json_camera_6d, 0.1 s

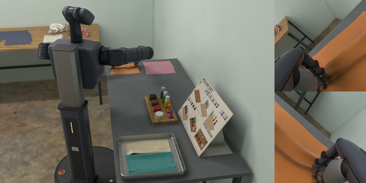R -7 -227 2459, 1 82 57, -19 -56 81, 0, tips 15 31 124, 24 44 123, 6 44 124, -10 43 56, -22 42 51. L -208 -219 2448, 0 82 57, -5 57 -82, 0, tips 16 -30 123, 21 -43 123, 5 -40 121, -10 -43 56, -22 -42 51. Base. Camera 1070, -1 -86 -50
{"right": {"position": [-0.007, -0.227, 2.459], "rotation": [-0.981, 0.114, -0.157, -0.194, -0.557, 0.808], "gripper": 0.000, "thumb": [0.015, 0.031, 0.124], "index": [0.024, 0.044, 0.123], "middle": [0.006, 0.044, 0.124], "ring": [-0.010, 0.043, 0.056], "little": [-0.022, 0.042, 0.051]}, "left": {"position": [-0.208, -0.219, 2.448], "rotation": [0.999, 0.025, -0.044, -0.051, 0.572, -0.819], "gripper": 0.000, "thumb": [0.016, -0.030, 0.123], "index": [0.021, -0.043, 0.123], "middle": [0.005, -0.040, 0.121], "ring": [-0.010, -0.043, 0.056], "little": [-0.022, -0.042, 0.051]}, "base": [0.000, 0.000, 0.000]}

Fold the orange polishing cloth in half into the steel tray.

{"right": {"position": [-0.007, -0.237, 2.454], "rotation": [-0.981, 0.119, -0.154, -0.194, -0.562, 0.804], "gripper": 0.000, "thumb": [0.017, 0.051, 0.117], "index": [0.021, 0.038, 0.121], "middle": [0.005, 0.038, 0.120], "ring": [-0.010, 0.043, 0.056], "little": [-0.022, 0.041, 0.051]}, "left": {"position": [-0.207, -0.228, 2.442], "rotation": [0.999, 0.027, -0.043, -0.051, 0.575, -0.817], "gripper": 0.000, "thumb": [0.017, -0.040, 0.120], "index": [0.020, -0.038, 0.121], "middle": [0.005, -0.038, 0.120], "ring": [-0.010, -0.042, 0.056], "little": [-0.021, -0.041, 0.051]}, "base": [0.000, 0.000, 0.000]}
